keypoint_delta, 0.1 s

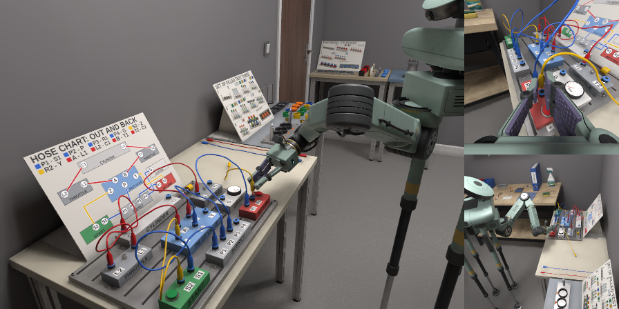R 61 478 878, -71 43 -55, -61 0 79, 11. Base. Camera 579, -1 40 92, 100 3 0

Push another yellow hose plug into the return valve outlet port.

R500503502493500509506500491
